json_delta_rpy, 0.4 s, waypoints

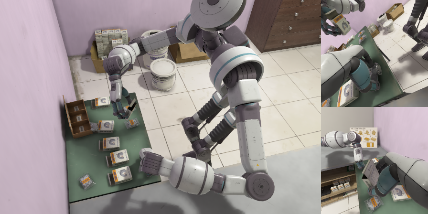R 563 40 955, -37 39 -84, 62 78 9, 62, tips 22 18 154, 29 101 155, 6 101 154. L 543 304 801, 10 0 -99, 4 100 0, 17, tips 24 -32 133, 25 -84 135, 8 -54 92. Base. Camera 727 979 2036, -23 -63 -74, -95 31 3

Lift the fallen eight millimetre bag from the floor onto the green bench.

{"right": {"position": {"x": -9.2, "y": 50.9, "z": -27.4}, "rotation": {"roll": 6.1, "pitch": 13.1, "yaw": -7.0}, "grip": 0.40, "thumb": {"thumb_x": 2.0, "thumb_y": 13.0, "thumb_z": -2.0}, "index": {"index_x": 0.6, "index_y": -7.1, "index_z": -0.5}, "middle": {"middle_x": 0.1, "middle_y": -5.7, "middle_z": -1.0}}, "left": {"position": {"x": 0.3, "y": 0.8, "z": 6.2}, "grip": 0.21, "thumb": {"thumb_x": 0.7, "thumb_y": 6.3, "thumb_z": -0.1}, "index": {"index_x": -1.0, "index_y": -7.0, "index_z": -0.2}, "middle": {"middle_x": 0.0, "middle_y": 0.0, "middle_z": 0.5}}, "base": {"forward": 0.0, "left": 0.1, "turn_left": 0.0}}
